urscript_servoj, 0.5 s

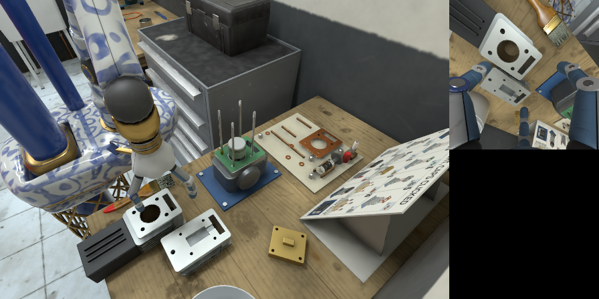R joints 72 13 -24 133 9 36 -113, 40 -320 146, 0 0 -100, 98 18 0, 119, tips 0 -68 147, 59 34 147, -58 34 147. Torso joints 578. Base. Camera -11 -678 622, 36 58 -73, 82 -57 -4
servoj([1.2483, 0.2189, -0.4187, 2.3233, 0.1580, 0.6223, -1.9646])
rq_move(41)
set_thumb([0.000, -0.068, 0.147])
set_index([0.059, 0.034, 0.147])
set_middle([-0.058, 0.034, 0.147])
set_torso([0.578])
set_base([0.000, 0.000, 0.0000])

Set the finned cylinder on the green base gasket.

servoj([1.4148, 0.2429, -0.2879, 2.3704, 0.1247, 0.5443, -2.6956])
rq_move(40)
set_thumb([0.000, -0.067, 0.147])
set_middle([-0.059, 0.034, 0.147])
